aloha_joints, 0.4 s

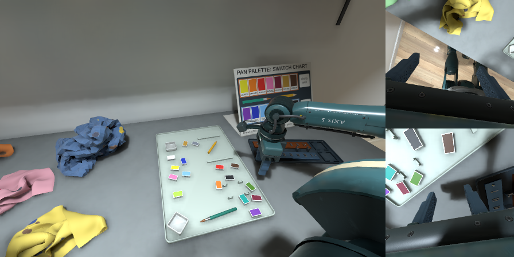R joints 67 95 -78 120 -94 80 -24, 318 -431 54, 0 -1 -100, 77 -64 0, 54. L joints -17 128 50 129 135 -86 60, 283 210 283, 0 0 -100, 0 -100 0, 110. Torso joints 334. Base. Head -30 36. Camera 105 -44 478, 70 -40 -59, -50 -87 0
[-0.303, 2.233, 0.880, 2.260, 2.350, -1.499, 1.056, 1.00, 1.173, 1.658, -1.358, 2.099, -1.643, 1.403, -0.424, 0.49, 0.334, 0.000, 0.000, 0.000, -0.523, 0.629]

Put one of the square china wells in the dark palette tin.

[-0.302, 2.232, 0.880, 2.260, 2.350, -1.498, 1.056, 1.00, 1.154, 1.429, -1.315, 2.321, -1.721, 1.500, 0.134, 0.49, 0.334, 0.000, 0.000, 0.000, -0.523, 0.629]
